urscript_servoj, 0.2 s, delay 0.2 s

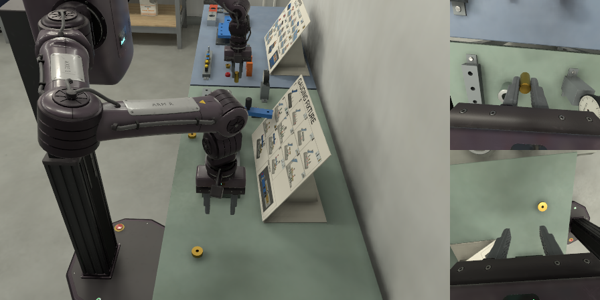R joints 88 75 -101 108 -77 -5 32, 411 -367 1044, 0 0 -100, -100 0 0, 50. L joints 88 65 -122 77 -56 6 14, 460 477 947, 0 0 -100, 100 -1 0, 18. Torso joints 900. Base. Camera 416 -1001 1754, 0 77 -64, 100 2 3
servoj([1.5277, 1.3065, -1.7657, 1.8809, -1.3491, -0.0861, 0.5653]) # right
rq_move(140) # right
servoj([1.5389, 1.1317, -2.1321, 1.3392, -0.9853, 0.1134, 0.2401]) # left
rq_move(213) # left
set_torso([0.900])
set_base([0.000, 0.000, 0.0000])

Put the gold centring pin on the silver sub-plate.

servoj([1.5275, 1.3044, -1.7658, 1.8781, -1.3490, -0.0855, 0.5647]) # right
servoj([1.6450, 1.1647, -2.0329, 1.6487, -1.1754, 0.0005, 0.4710]) # left
rq_move(255) # left
set_base([0.000, 0.000, -0.0001])
